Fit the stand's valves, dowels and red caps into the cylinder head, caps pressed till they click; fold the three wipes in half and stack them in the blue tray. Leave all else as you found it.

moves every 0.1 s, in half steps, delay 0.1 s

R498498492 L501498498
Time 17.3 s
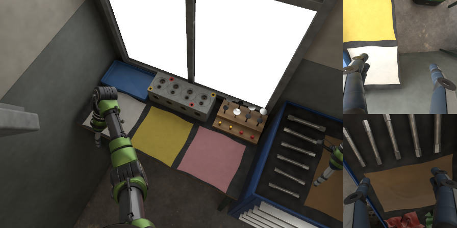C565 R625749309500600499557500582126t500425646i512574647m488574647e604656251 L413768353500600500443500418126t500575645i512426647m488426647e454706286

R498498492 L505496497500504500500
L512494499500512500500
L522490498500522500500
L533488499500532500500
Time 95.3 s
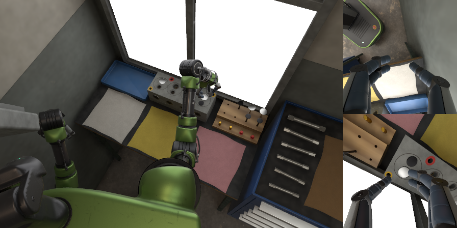C565 R528775404502600501402502483035t500473645i512526647m488526647e499756322 L361772358500600500430500571040t500529646i512472647m488472647e379771278

R616498477498510501500
R616498477500510500500
R610500477501510502500
R603502476501510502500
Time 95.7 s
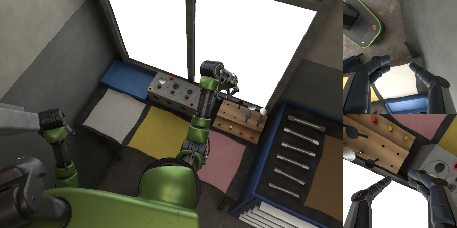C565 R548775400501600500401501489035t500473645i512526647m488526647e507755322 L361772358500600500430500571040t500529646i512472647m488472647e379771278

R586504481
R564510485500504500500
R541512489
R523512492
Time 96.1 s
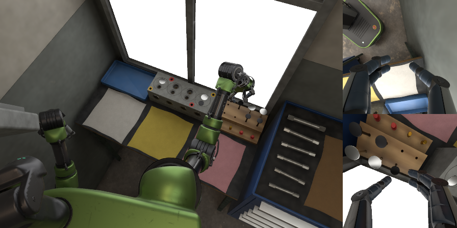C565 R562776397499600500400499493035t500473645i512526647m488526647e513754322 L361772358500600500430500571040t500529646i512472647m488472647e379771278

hold
hold
R499500496
hold
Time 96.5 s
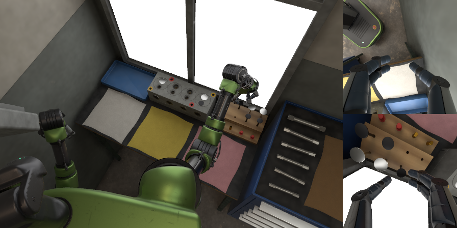C565 R565778396500600500400500493035t500473645i512526647m488526647e513754322 L361772358500600500430500571040t500529646i512472647m488472647e379771278

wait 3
R498498499
R496496499
hold
hold
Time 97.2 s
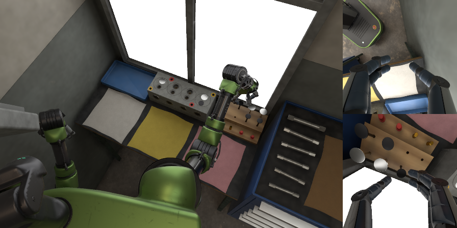C565 R564778396500600500400500493035t500473645i512526647m488526647e513754321 L361772358500600500430500571040t500529646i512472647m488472647e379771278

hold
hold
R499502496
R499506496
R499510496
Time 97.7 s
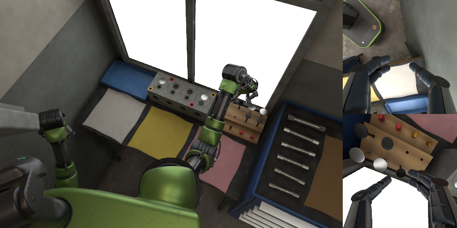C565 R564778396500600500400500493035t500473645i512526647m488526647e513754321 L361772358500600500430500571040t500529646i512472647m488472647e379771278

R498512499
R498512499
R498512499
R499512498
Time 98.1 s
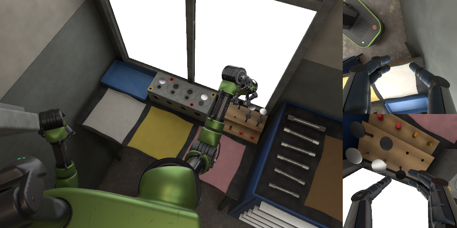C565 R564781396500600500400500493035t500473645i512526647m488526647e513755321 L361772358500600500430500571040t500529646i512472647m488472647e379771278

R499512498
R499512498
R499512496
R499512496
